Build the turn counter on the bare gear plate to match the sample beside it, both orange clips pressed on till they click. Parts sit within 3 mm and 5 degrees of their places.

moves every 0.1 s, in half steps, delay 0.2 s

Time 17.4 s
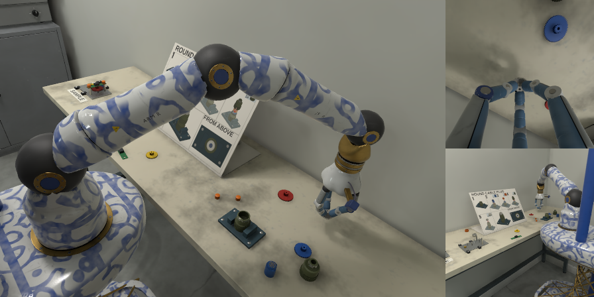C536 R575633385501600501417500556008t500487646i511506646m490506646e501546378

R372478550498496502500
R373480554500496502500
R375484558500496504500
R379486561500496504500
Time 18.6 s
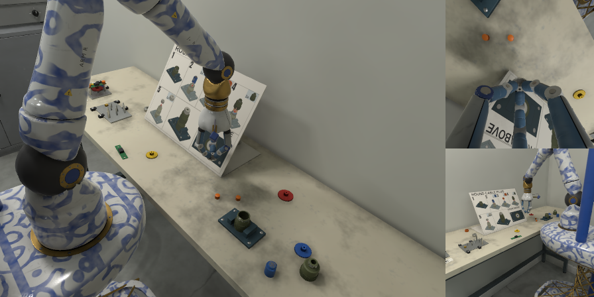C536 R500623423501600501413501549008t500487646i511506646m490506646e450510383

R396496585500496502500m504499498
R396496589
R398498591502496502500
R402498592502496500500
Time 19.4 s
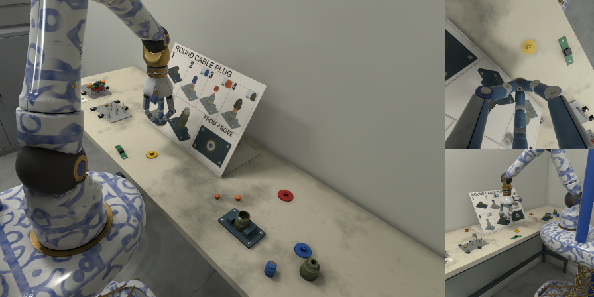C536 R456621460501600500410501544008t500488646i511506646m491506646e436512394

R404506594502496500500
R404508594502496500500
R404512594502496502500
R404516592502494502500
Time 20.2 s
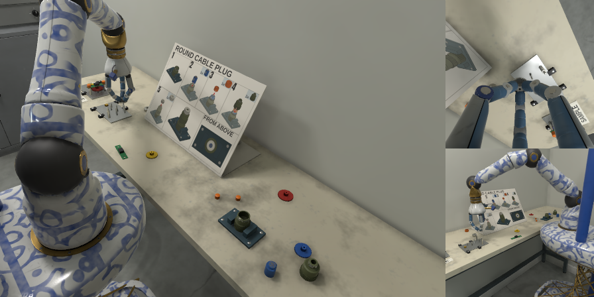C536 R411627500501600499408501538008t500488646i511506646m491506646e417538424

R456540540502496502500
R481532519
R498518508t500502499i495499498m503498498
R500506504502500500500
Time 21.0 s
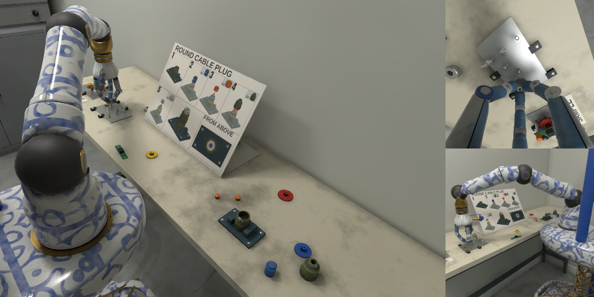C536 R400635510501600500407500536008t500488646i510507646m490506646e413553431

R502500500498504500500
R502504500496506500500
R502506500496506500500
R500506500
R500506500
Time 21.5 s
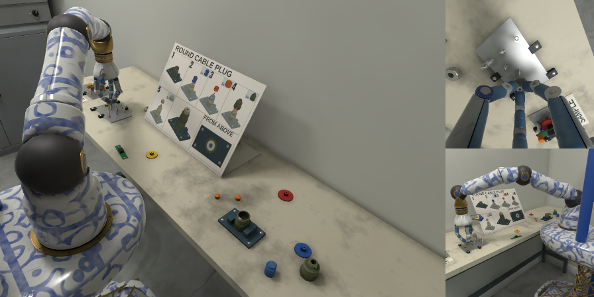C536 R400636510501600499408501538008t500488646i510507646m490506646e413554432

R500508500
R500510500
R502512500
R502512500
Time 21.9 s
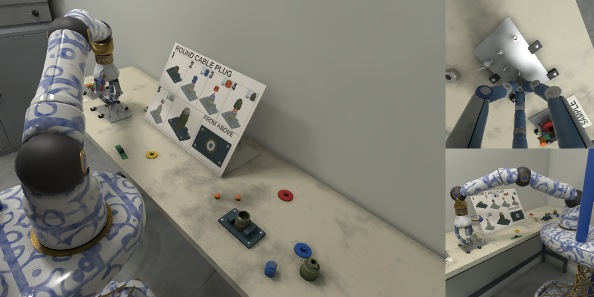C536 R400638510501600498408501539008t500488646i510507646m490506646e413555433

R502510500
R500506500
hold
hold
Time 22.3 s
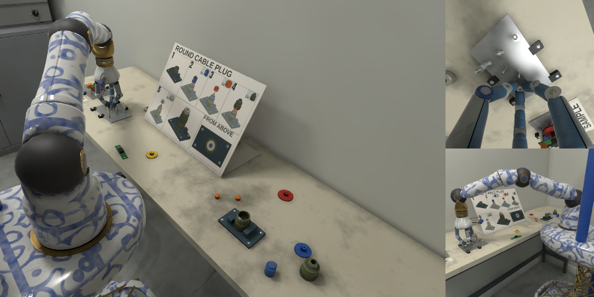C536 R400640510501600498408501539008t500488646i510507646m490506646e413556433

Ri497497498m503499499
Ri497498498m502499499
Rt500501500i499499500m501500500
Rt500499500i500501500m499500500
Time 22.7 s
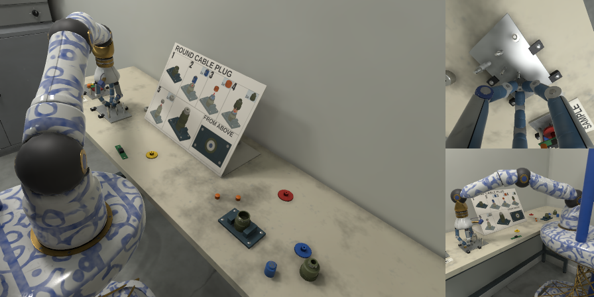C536 R400640510501600498408501539009t500488646i511507646m490506646e413557433

Rt500498500i501501500
Rt500498500i501501500m498501500
Rt500498500
R500498498t500499500
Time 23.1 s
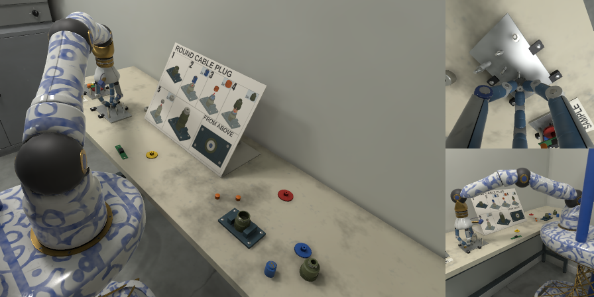C536 R400640510501600498408501539011t500486646i512508647m489506646e413557433

R500486498
R502472496i501500500m499500500
R513462481m499501500
R528460461t500499500m498501500
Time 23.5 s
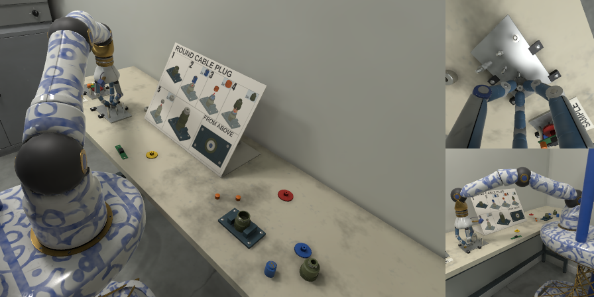C536 R400638510501600498408501539013t500485646i512508647m488507646e413556433

R545464438i501500500
R556470420
R562478411500498500500i501500500
R564484409e525424437
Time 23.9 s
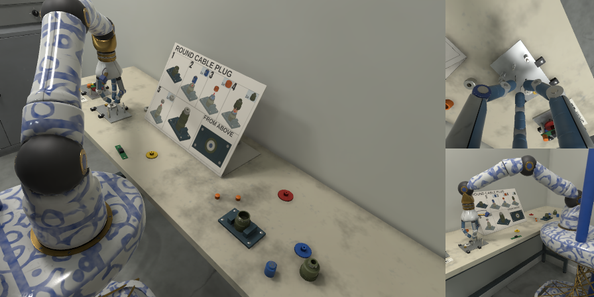C536 R407631500500600499408501539016t500484646i513508647m486508646e415543427

R568492411e525436439
R568496411e527444443
R570500413500500500500e528452447
R570504413
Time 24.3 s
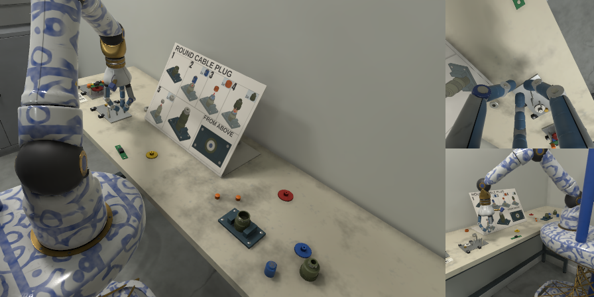C536 R423628479500600500408500538016t500484646i514508647m486508646e423523410

R570508413
R568510413
R568514413
R566516415
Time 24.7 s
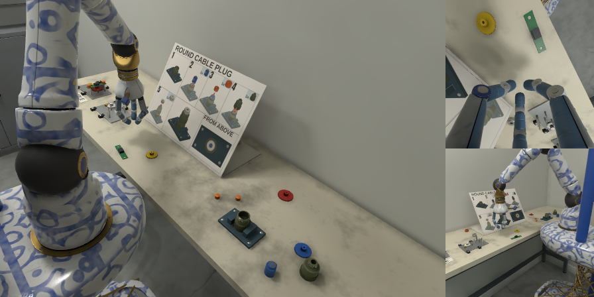C536 R436630464500600501408500538016t500484646i514508647m486508646e428516402

R564520419
R557524427
R540526448
R523522471500500500500
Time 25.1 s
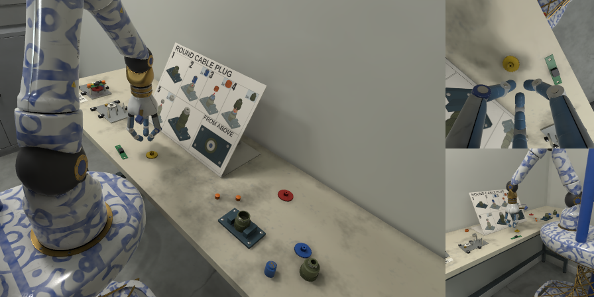C536 R450633446500600500408500538016t500484646i514508647m486508646e434511394

R509514488
hold
hold
hold
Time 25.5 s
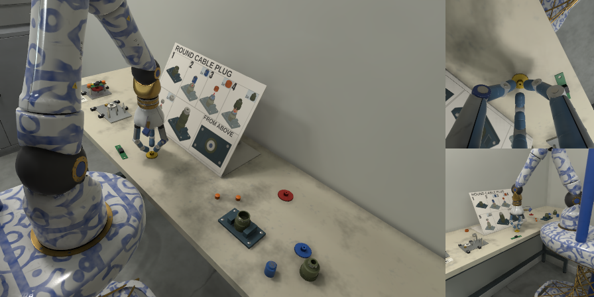C536 R454637441500600500408500538016t500484646i514508647m486508646e437511393

R500508502t500498500i502501500m498501500
R500518504
R500522504
R500520502
R500514498
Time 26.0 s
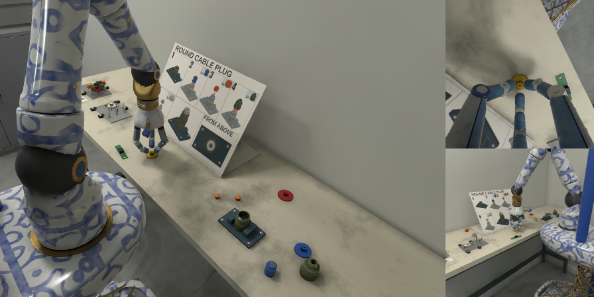C536 R454639441500600500408500538019t500482646i515509647m485509646e437512394

R500508498
R500504500
hold
hold
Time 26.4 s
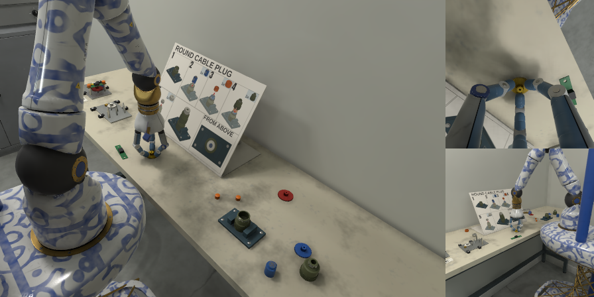C536 R454642441500600500408500538020t500482646i515509646m484509646e438513397

Rt500504500i496498500m503498500
hold
Rt500504500m503498500
Rt500499500i497498501m503498501
Ri496498500m503498500
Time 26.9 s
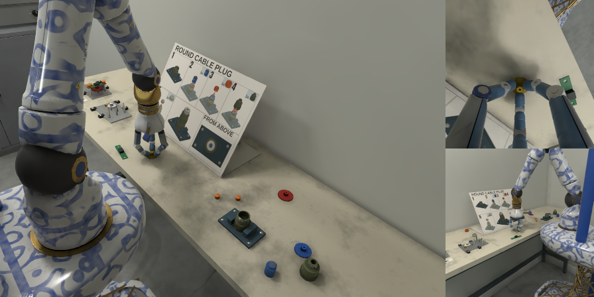C536 R454642441500600500408500538015t500484647i512507646m486508646e438513397

Ri496498500m504497500
Ri501501500m504497500
Rt500504499i498499499m502499499
Rt500505498i496498498m503498498
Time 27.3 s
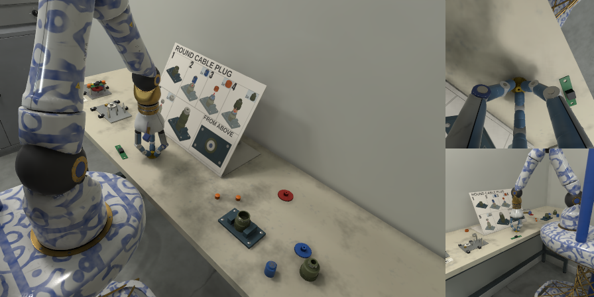C536 R454642441500600500408500538012t500482647i510505647m489506647e438513397

Rm502499498
R498494502500502500500
R496482506500506500500
R485472521500510500500
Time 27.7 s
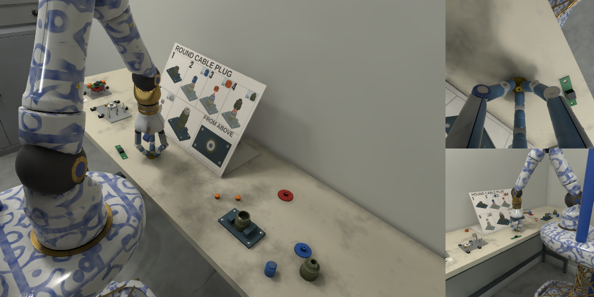C536 R454642441500600500408500539011t500483647i510506646m490506646e438513397

R466466544500516500500m503498499e470498503
R449466568500520500500
R436470581500524500500
R432474587500526500500
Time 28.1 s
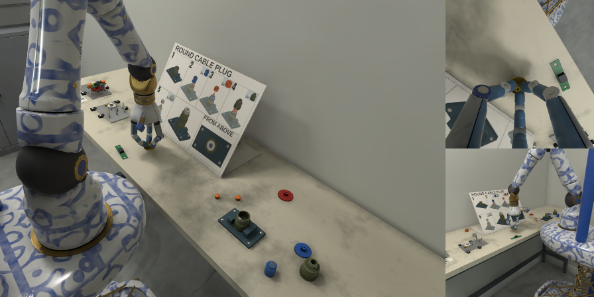C536 R447635450500600500412500548008t500485646i508505646m491505646e432513397

R430476589500526500500
R428478589500528500500
R428480589500530500500
R426482589502534500500
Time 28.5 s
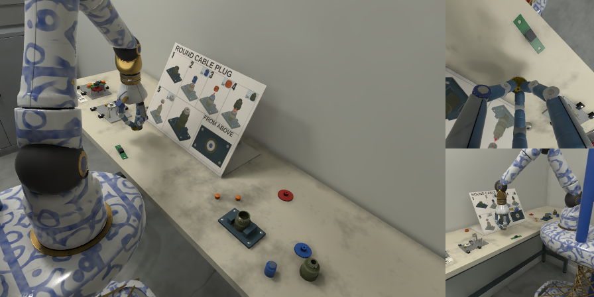C536 R435631466500600500422501562008t500485646i508505646m491505646e427516402

R426486587502536500500e454544544
R426492585502538500500e452552548
R426500587502538500500
R430510585502536500500
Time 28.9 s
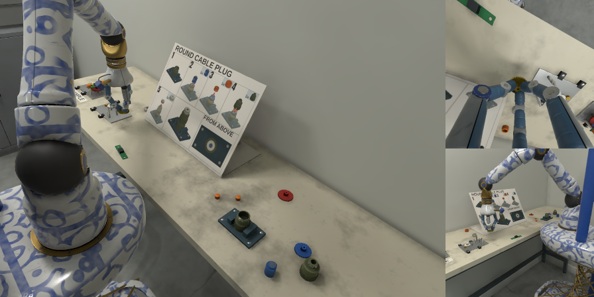C536 R419627484501600499439501580008t500485646i508505646m491505646e418524412

R436522579502534500500
R451530560502526502500
R472530533502518502500
R491522514
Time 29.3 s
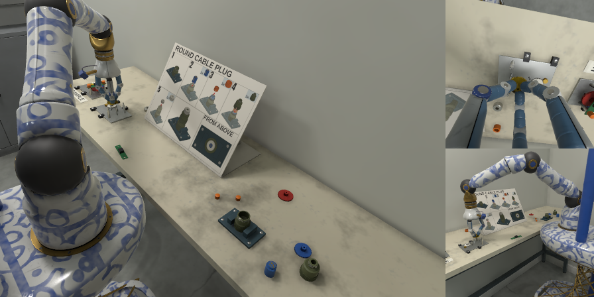C536 R404630501501600499461502592008t500485646i508505646m491505646e410539423

R500510504502504500500
R502504500
R500500500502500500500
hold
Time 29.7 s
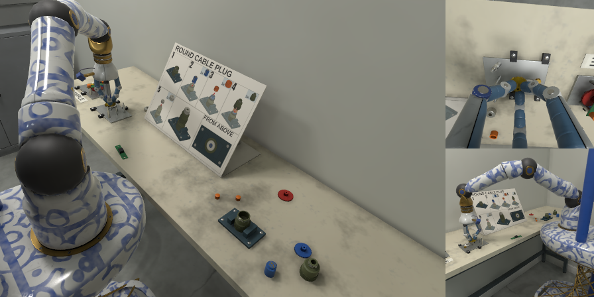C536 R402634503501600499467501595008t500485646i508505646m491505646e408546427

hold
R500500502500506502500
R498502504502510502500
R498504504502510500500
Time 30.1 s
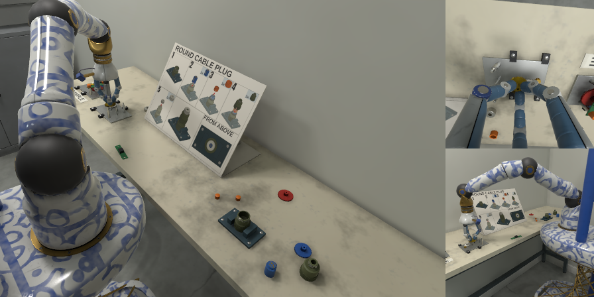C536 R402634504500600500467500595008t500485646i508505646m491505646e408546427

R500502502500506500500
R500502502
R500504500
R500508500
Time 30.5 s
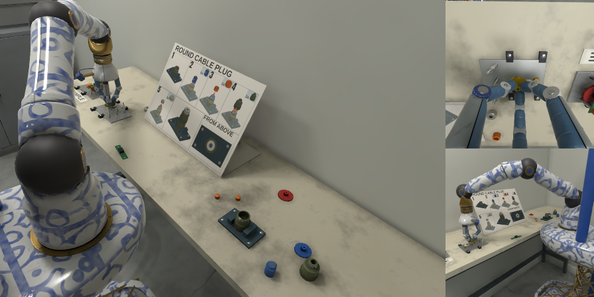C536 R401635504500600500473500596008t500485646i508505646m491505646e408546427

R500508500
R500510500
R500510500
R500512500
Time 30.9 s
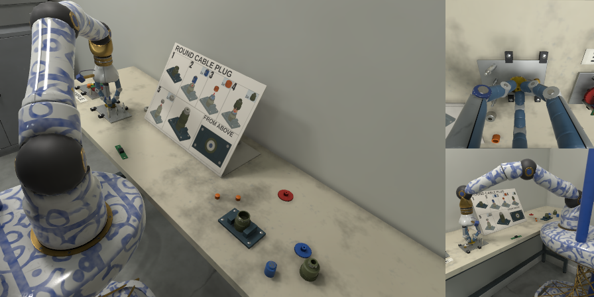C536 R401636504500600500473500596008t500485646i508505646m491505646e408547427

R500512500
hold
hold
Rt500502499i497499498
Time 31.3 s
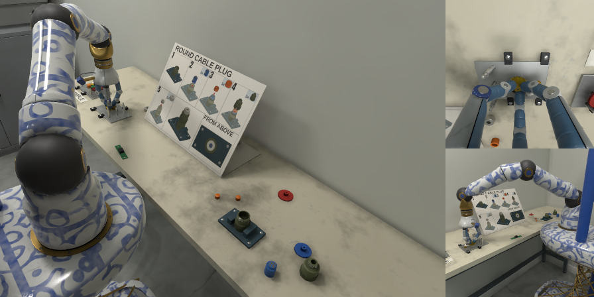C536 R401639504500600500473500596008t500485646i508505646m491505646e408548428

hold
Rt500501500i497499499
Rt500501500i499500500m501500500
R502500498t500499500i501500500m499500500
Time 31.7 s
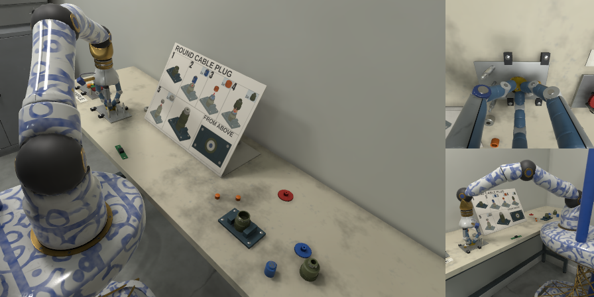C536 R401639504500600500473500596008t500484646i508505645m491505646e408548428

R502498496i502501500m499501500
R502496494t500499500m499501500
R502484494
R504472494500502500500t500501500
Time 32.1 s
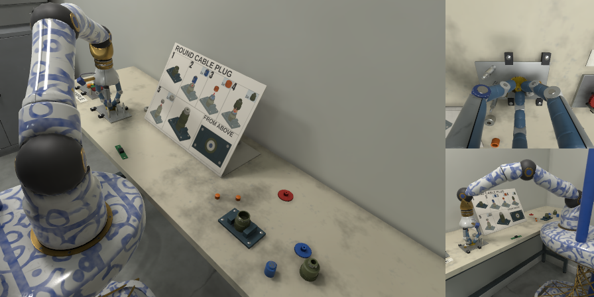C536 R401639504500600500473500596012t500483646i510506646m490507646e408547428

R521460483500510500500m499500500
R542456468500516500500i503501500m497501500
R566456447500518500500e516432455
R583464428500520500500
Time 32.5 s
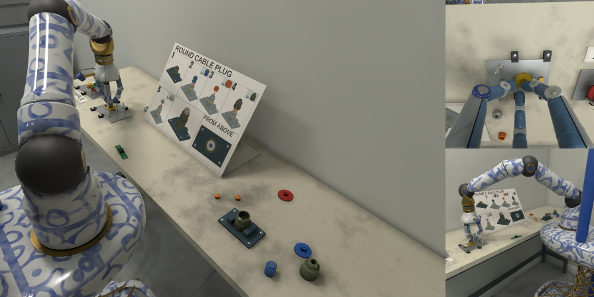C536 R404633501500600501478499597012t500484646i510506646m489507646e409544425

R594472416498520500500
R600476412498518500500
R600482410498518498500
R600484408498518498500
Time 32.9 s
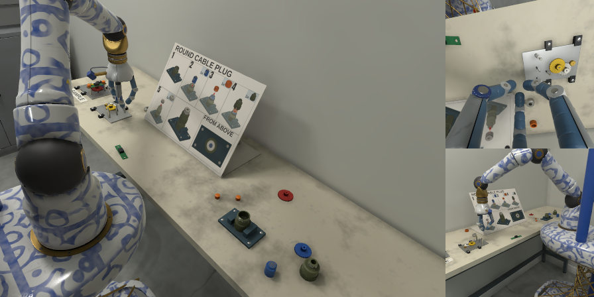C536 R422626486499600501491499600015t500484646i513507646m487508646e414528415

R602488409498518500500i501501500
R602490411498516500500e534464454
R602492409498516500500e530470455
R600492408498516500500
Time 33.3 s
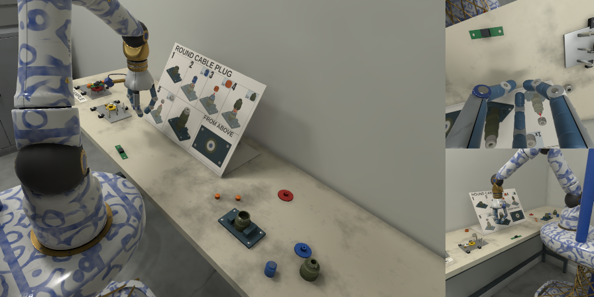C536 R443623468499600502504498600016t500484646i514508646m486508646e423517403

R600494410498518498500
R600496410498518498500
R600496408498516500500
R600498408498516500500
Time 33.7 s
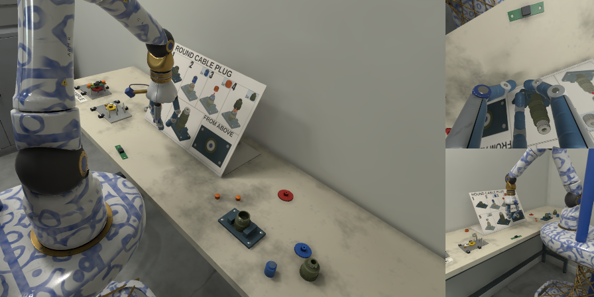C536 R464622449500600501516499599016t500484646i514508646m486508646e430511393

R600500408498518498500
R600500408498518498500
R602500409498518500500
R600502408498516500500e536506504
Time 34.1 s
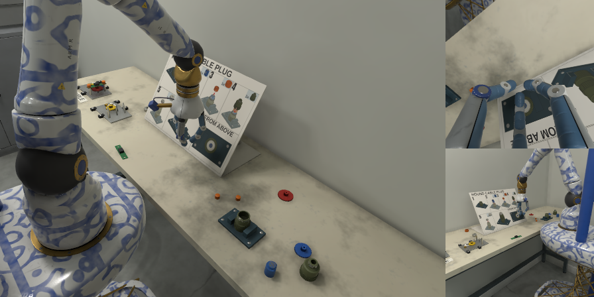C536 R485621430500600501528499596016t500484646i514508646m486508646e437508387

R600506408498518498500
R598506410498518498500
R598508410498518498500
R598508410498518500500
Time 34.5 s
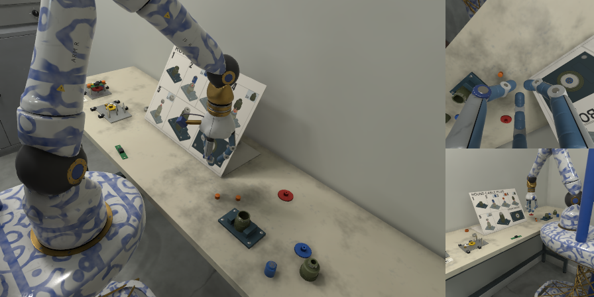C536 R506622411500600501540499592016t500484646i514508646m486508646e446509386

R598510408500518500500
R600512408500518498500e574534507
R600516408500518498500
R598518412498518498500
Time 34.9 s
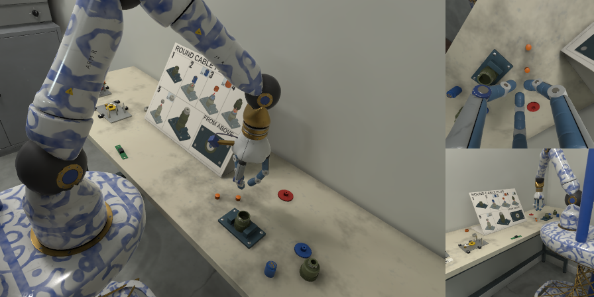C536 R527624392499600501552500586016t500484646i514508646m486508646e459514387

R598522410498520498500
R596526412500522498500
R588534420500522498500
R575540433498522498500
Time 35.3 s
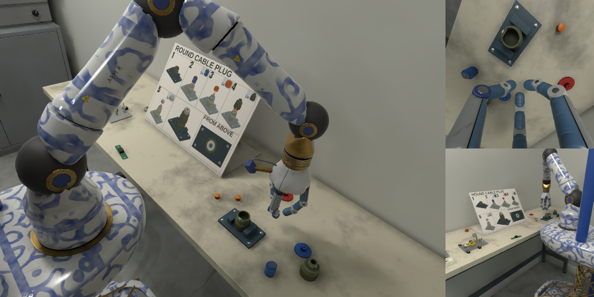C536 R548628373499600500563501578016t500484646i514508646m486508646e477523387

R548538458498516498500e547548490
R523532481500510496500e524530499
R508518496500506496500e510512502
R502506500
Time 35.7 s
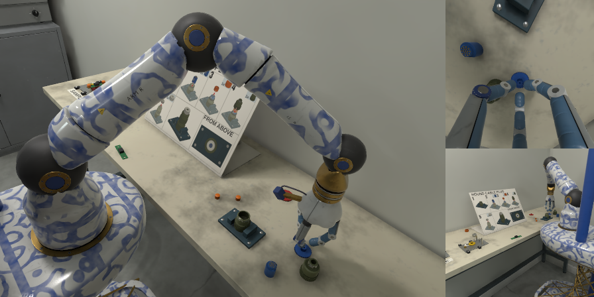C536 R561636361499600500573501569016t500484646i514508646m486508646e492535382

hold
hold
hold
hold
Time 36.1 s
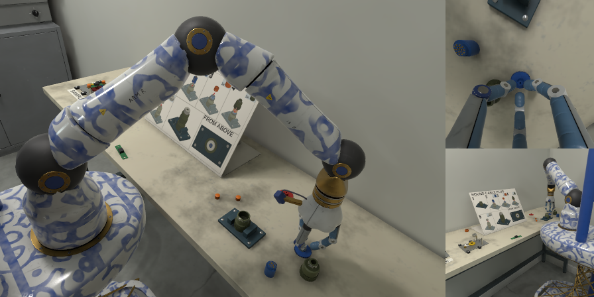C536 R562637361500600500574500567016t500484646i514508646m486508646e493537382

R498508502t500498500i501501500m498501500
R498516504
R498520502
R498520500
R500516500
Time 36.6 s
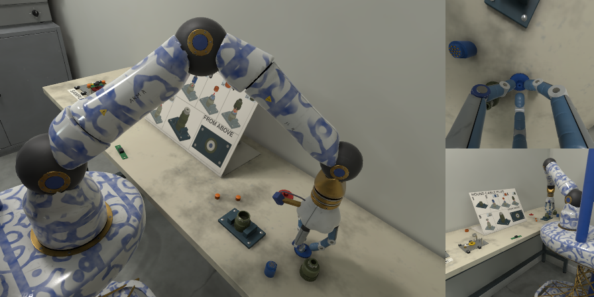C536 R561640361500600500574500567019t500482646i515509646m485509646e493538383

R500510500
hold
hold
Ri501500501
Rt500499501
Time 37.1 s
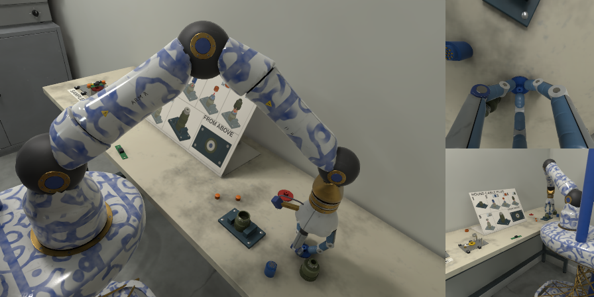C536 R561642361500600500574500567019t500483646i515509646m485509646e494539383

Rt500501501i499499501m501499501
Rt500504501i497498501m503498501
Rt500505500i496497500m504498500
Rt500506500i495497500m505497500
Rt500506500i495497500m505497500
Rt500500499i495497500m505497500
Rt500503498i496498498m504498498
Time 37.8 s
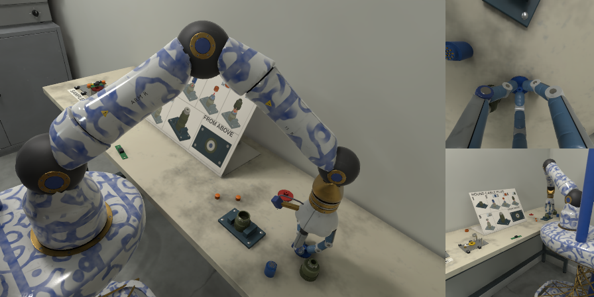C536 R561642361500600500574500567010t500487647i511507647m488507647e494538382

Rt500504497i496497496m504498496
R500502500t500505498i496498497m504499497
R500490500
R498474504500496500500m504498498
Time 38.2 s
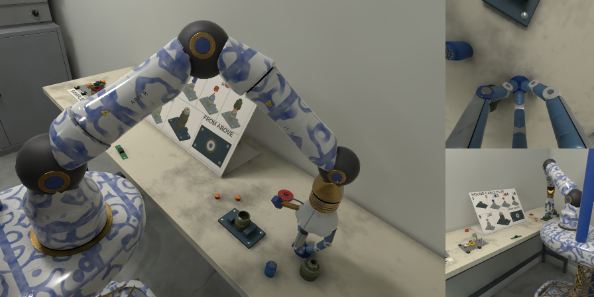C536 R561642361500600500574500567008t500488646i510506646m490506646e494539382

R481460519500488500500
R462456540500480500500
R439456565500474500500
R422458585500472502500e423444530
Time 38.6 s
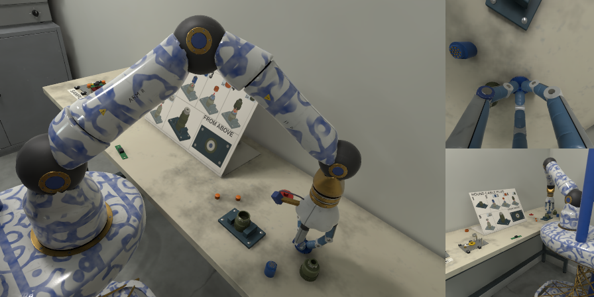C536 R560638363500600500571500570008t500489647i510506647m490506646e491535383

R414464592500472502500e417448530
R410470596500472502500
R408474596500470502500
R406476596500470502500
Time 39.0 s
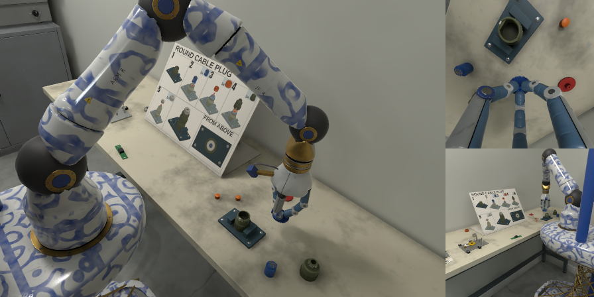C536 R545629379501600500557500582008t500489647i510506647m490506646e476524388

R404478596500470502500
R404480594500470502500
R404482592500468502500
R404482592500466502500e440480495
